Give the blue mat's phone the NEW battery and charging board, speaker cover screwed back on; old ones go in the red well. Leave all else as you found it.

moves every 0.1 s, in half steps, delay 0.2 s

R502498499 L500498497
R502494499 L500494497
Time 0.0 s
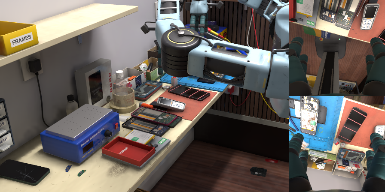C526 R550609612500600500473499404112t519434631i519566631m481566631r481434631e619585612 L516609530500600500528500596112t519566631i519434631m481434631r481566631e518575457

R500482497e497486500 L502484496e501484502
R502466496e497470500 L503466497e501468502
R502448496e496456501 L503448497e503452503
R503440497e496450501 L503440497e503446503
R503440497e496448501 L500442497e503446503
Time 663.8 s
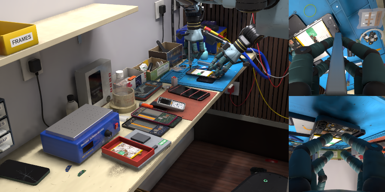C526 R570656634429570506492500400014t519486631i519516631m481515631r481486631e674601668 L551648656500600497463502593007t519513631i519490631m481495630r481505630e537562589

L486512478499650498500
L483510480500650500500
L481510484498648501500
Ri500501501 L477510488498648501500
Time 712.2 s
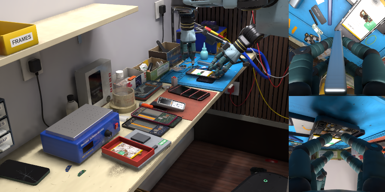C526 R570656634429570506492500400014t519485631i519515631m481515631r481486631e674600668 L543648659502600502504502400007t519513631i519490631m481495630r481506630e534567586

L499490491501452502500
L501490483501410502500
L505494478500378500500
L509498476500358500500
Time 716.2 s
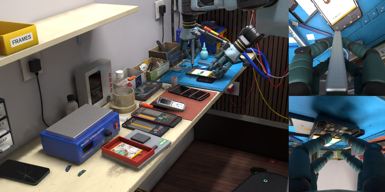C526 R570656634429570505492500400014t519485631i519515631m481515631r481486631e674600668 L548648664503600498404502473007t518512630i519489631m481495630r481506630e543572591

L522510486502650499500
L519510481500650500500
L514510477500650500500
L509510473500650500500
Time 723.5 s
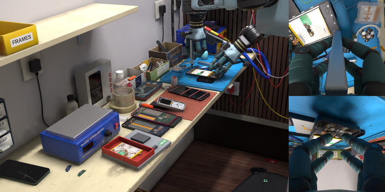C526 R570656634429570506492500400014t519485631i519515631m481515631r481486631e674600668 L554648661498600497452502588007t519512630i519490631m481495630r481506630e542572590

L491510470500650500500
L485510472499650498500
L478512476499650498500t499485494i501525486
L476512480497648499500
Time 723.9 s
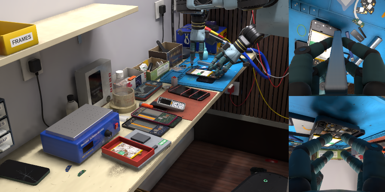C526 R570656634429570506492500400014t519485631i519515631m481515631r481486631e674600668 L554648656496600499534502594007t519512630i519490631m481495630r481506630e536570587

L473512486497648499500
Ri500505502 L470512490497648499500
L470512497497650499500
Rt501499501 L470512504497650499500
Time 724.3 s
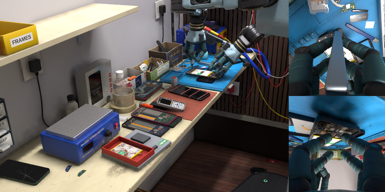C526 R570656634429570506492500400014t519485631i519515631m481515631r481486631e674600668 L550648653496600502593503537007t518513630i519490631m481495630r481506630e531569583

L471512510498650501500
L473510514498650501500
L478510518498650501500
Ri500505502 L483510522498650501500
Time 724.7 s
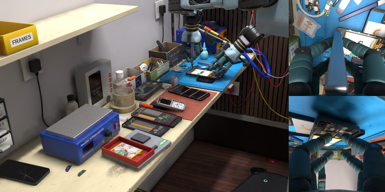C526 R570656634429570506492500400014t519485631i519515631m481515631r481486631e674600668 L546648654499600504589503455007t518513630i519490631m481495630r481506630e530569582

L490510522499636503500
L495510519499614503500
L498506513499580503500
L500498507499546503500
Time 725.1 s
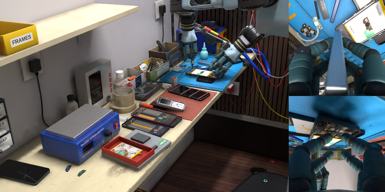C526 R570656634429570506492500400014t519485631i519515631m481515631r481486631e674600668 L543648657502600503527503404007t518513630i519490631m481495630r481506630e532570583

Rt501498501 L500494500499508503500
Ri500504502 L500490493499472503500
L501492486500432500500
L504494479500394500500
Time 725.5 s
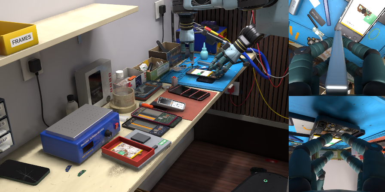C526 R570656634429570506492500400014t519485631i519515631m481515631r481486631e674600668 L543648659502600502494502400007t518513631i519490631m481495630r481506630e533570585

L508498474500366500500
L515498475500352500500
L519498477500348500500
L525498483500348500500
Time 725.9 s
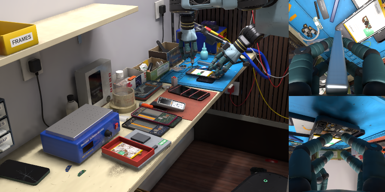C526 R570656634429570506492500400014t519485631i519515631m481515631r481486631e674600668 L543647656501600503543502410007t518513631i519490631m481495630r481506630e531569583

L528500488500346500500
L529500494500346500500e509496506
L528502499500346500500e514500512
Rt501498500 L528502504502346499500e517500516
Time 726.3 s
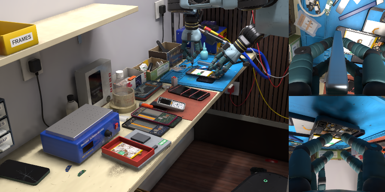C526 R570656634429570506492500400014t519485631i519515631m481515631r481486631e674600668 L547646653498600502597503475007t518513631i519490631m481495630r481506630e530568582

L526500512500346500500
L521500520500348500500
L517500525500348500500
L514500527501348502500
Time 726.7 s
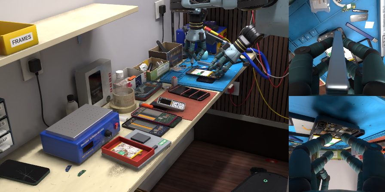C526 R570656634429570505492500400014t519485631i519515631m481515631r481486631e674600668 L552647653497600500581502559007t518513631i519490631m481495630r481506630e532568584

L507500526501346502500
Ri500505502 L499500526501346502500
L492500526501346502500
L487500524501348502500
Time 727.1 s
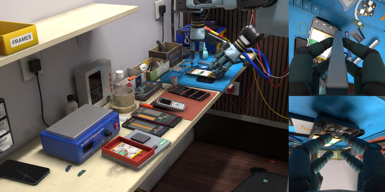C526 R570656634429570505492500400014t519484631i519515631m481515631r481486631e674600668 L555647657498600497507503600007t518513631i519490631m481495630r481506630e538570588

Rt501499501 L481498519503348501500
L476498515503348501500
Ri500506502 L471498510503346501500
L471498506500346500500
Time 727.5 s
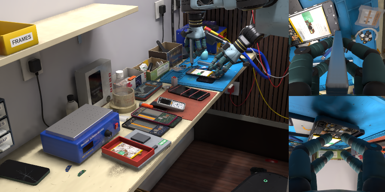C526 R570656634429570505492500400014t519485631i519515631m481515631r481486631e674600668 L553647662500600496427502569007t518513631i519490631m481495630r481506630e542571591

L469498500500346500500
L471500492500348500500
L477502488502374499500
L485506490502420499500
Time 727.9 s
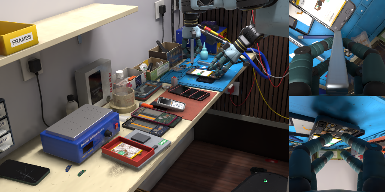C526 R570656634429570505492500400014t519485631i519515631m481515631r481486631e674600668 L549646664502600498401502487007t518513631i519490631m481495630r481506630e542571591

L492510495
Ri500505501 L498516497
L501514497t501484493i499525486
L501510497i499525486
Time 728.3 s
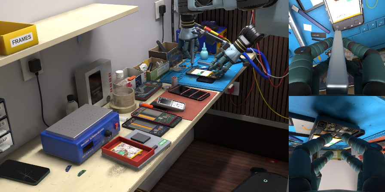C526 R570656634429570505492500400014t519485631i519515631m481515631r481486631e674600668 L545647663503600500423502437007t518513631i519490631m481495630r481506630e539572589

Li499525486
Li499525486
L501510497i499525486
Ri500504502 Li499525486
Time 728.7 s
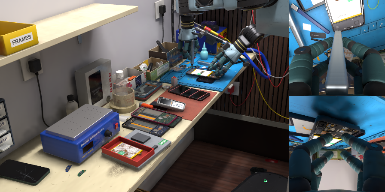C526 R570656634429570506492500400014t519485631i519516631m481515631r481486631e674600668 L545648663503600500423502436007t519513630i519490631m481495630r481506630e539572589

Li499525486
Rt501497501 L501506497i499525486
L501500497i499525486
L501494497500504500500i499525486
L498488497500508500500i499525486
L499484491500524500500i499525486
L499484482500538500500i499525486
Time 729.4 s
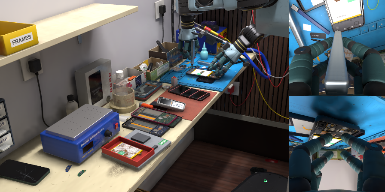C526 R570656634429570506492500400014t519485631i519515631m481515631r481486631e674600668 L545648663503600500423502436007t519513631i519490631m481495630r481506630e539572589

L499488475500556500500i499525486
L497494469500566500500i499525486
L498498466500574500500i499525486
L499500463500576500500i499525486
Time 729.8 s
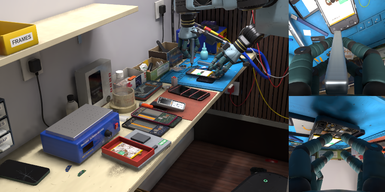C526 R570656634429570506492500400014t519485631i519515631m481515631r481486631e674600668 L546645661503600499413502451007t519513631i519490631m481495630r481506630e536570587

L499500463499578498500i499525486
L499500463499578498500i499525486
L499498463499578498500i499525486
L500498465500576500500i499525486
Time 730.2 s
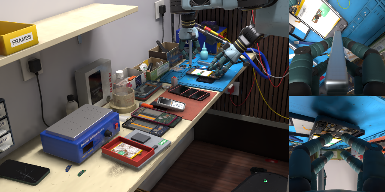C526 R570656634429570506492500400014t519485631i519515631m481515631r481486631e674600668 L545645655502600499400502492007t519513631i519490631m481495630r481506630e531569583

L500500469498570501500i499525486
L501502474498560501500
L500508481498542501500
L499510487499526498500
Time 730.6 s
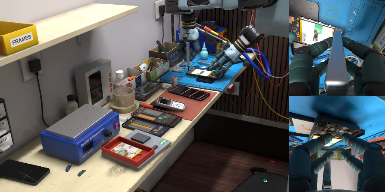C526 R570656634429570506492500400014t519485631i519515631m481515631r481486631e674600668 L545645649501600498407502536007t519513631i519490631m481495630r481506630e527569579

L500514493
L501514497
L501512497
L499508498
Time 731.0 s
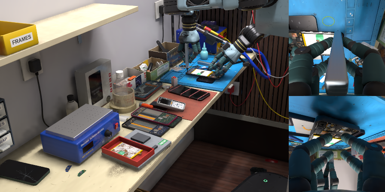C526 R570656634429570506492500400014t519485631i519515631m481515631r481486631e674600668 L545646646501600497415502553007t519513631i519490631m481495630r481506630e526569577

hold
hold
hold
hold
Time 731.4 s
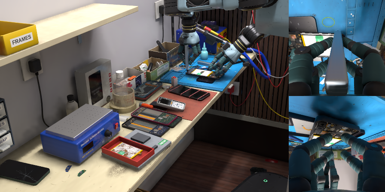C526 R570656634429570506492500400014t519485631i519515631m481515631r481486631e674600668 L545648646501600497416503554007t519513631i519490631m481495630r481506630e526570577

hold
L502502499
hold
L502504499
L501504502
L502502503
Rt501498501 L503502505
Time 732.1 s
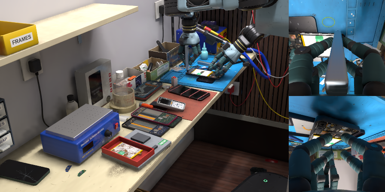C526 R570656634429570506492500400014t519485631i519515631m481515631r481486631e674600668 L545649646501600497416503553007t519513631i519490631m481495630r481506630e526570577

Ri500504502 L505500504
L502500503
L502500503
L501500502
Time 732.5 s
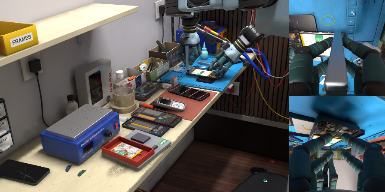C526 R570656634429570506492500400014t519485631i519515631m481515631r481486631e674600668 L546649647501600497416503554007t519513631i519490631m481495630r481506630e527570578

hold
Ri500505502
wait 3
L503498501
L502498503
L503498505
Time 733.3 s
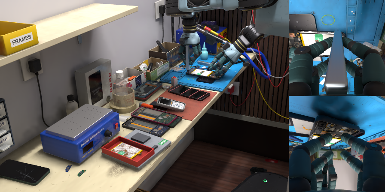C526 R570656634429570506492500400014t519485631i519515631m481515631r481486631e674600668 L546649647501600497416503553007t519513631i519490631m481495630r481506630e527570579

L504500507
L505500509
L505500509
L504500507
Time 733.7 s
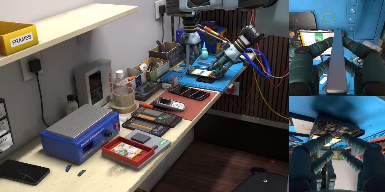C526 R570656634429570506492500400014t519485631i519515631m481515631r481486631e674600668 L547649648501600497416503554007t519513631i519490631m481495630r481506630e528570579

L503500505
L502498503
L500496500
L499492498
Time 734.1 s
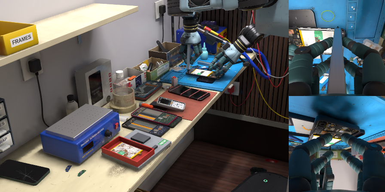C526 R570656634429570506492500400014t519485631i519515631m481515631r481486631e674600668 L547649649501600496416503553007t519513631i519490631m481495630r481506630e529571580

L498486497
L499482498
L499482498
L499486498
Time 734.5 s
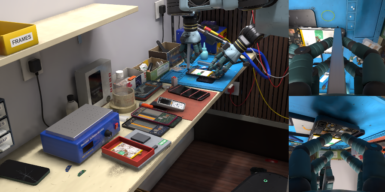C526 R570656634429570506492500400014t519485631i519515631m481515631r481486631e674600668 L547647649501600497416503554007t519513631i519490631m481495630r481506630e529570580

hold
hold
hold
L500500500
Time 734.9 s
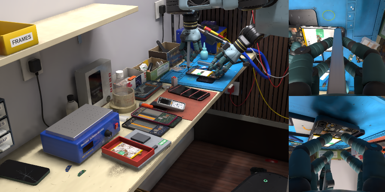C526 R570656634429570505492500400014t519485631i519515631m481515631r481486631e674600668 L547645649501600497416503553007t519513631i519490631m481495630r481506630e528569580

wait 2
L499500498501492502500
Rt501499500 L495500499503478501500
L488498500505458501500
L484498500507440500500
Rt501499501i500506502 L480498503507426500500
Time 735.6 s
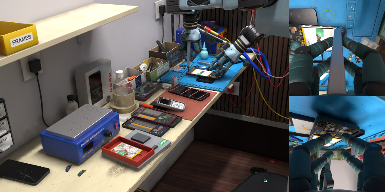C526 R570656634429570505492500400014t519485631i519515631m481515631r481486631e674600668 L547645649501600497413502550007t519513631i519490631m481495630r481506630e528569580

L480500503508418502500
L480500505508414502500
L480498505508412502500
L479498504510412501500e492494495
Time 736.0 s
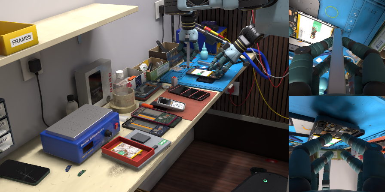C526 R570656634429570505492500400014t519485631i519515631m481515631r481486631e674600668 L544645650500600502401500514007t519513631i519490631m481495630r481506630e526569577

L480498503510414501500
L483498503510424501500
L485498502507436500500
L489498502504456500500t499484493i501525487
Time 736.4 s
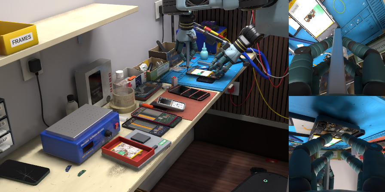C526 R570656634429570506492500400014t519485631i519515631m481515631r481486631e674600668 L541645651497600507407500464007t519513631i519490631m481495630r481506630e524568576

L494498501502474499500
L497500499500488500500
hold
hold
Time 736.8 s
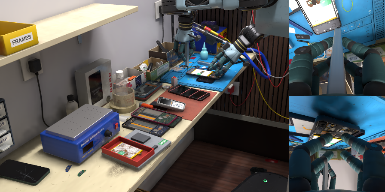C526 R570656634429570506492500400014t519485631i519515631m481515631r481486631e674600668 L538645652495600508421501438007t518513631i519490631m481495630r481506630e524568575

Ri500505501
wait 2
L499504498502500499500
Rt501497501i500504502 L500508500
L500510500503500501500
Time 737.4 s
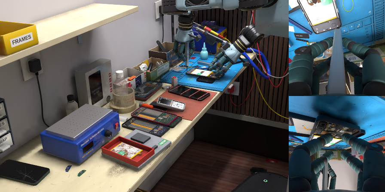C526 R570656634429570506492500400014t519486631i519516631m481515631r481486631e674600668 L538645652495600508423501437007t518513631i519490631m481495630r481506630e524568576

L500510500
Ri500504502 L502512499
L502514499
L502512499
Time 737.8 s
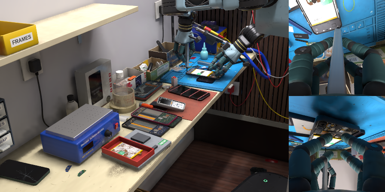C526 R570656634429570506492500400014t519485631i519515631m481515631r481486631e674600668 L538647652494599509423502437007t518513631i519490631m481495630r481506630e524569575

hold
hold
L499510498t500486494i501522488m500517490r500482489
Lt500489496i501518491m500513493r500486492
Lt500492498i501514494m500509496r500490495
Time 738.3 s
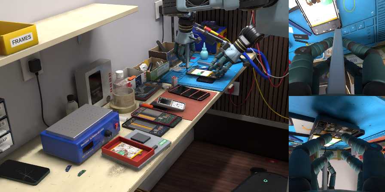C526 R570656634429570506492500400014t519485631i519515631m481515631r481486631e674600668 L538647652494599509423502437007t518513631i519490631m481495630r481506630e524569576

Lt500493498i501512495m500507497r500492496
L501510497499500498500t500494498i500510496m500505498r500494497
L502512496498500497500t500495499i500508497m500504498r500495498
L504512495494500494500i500507497m500503499r500496498
L504512495494500494500t501496499m500503499
Ri500505502 L505512492491500494500i500506498m500502499r500497499
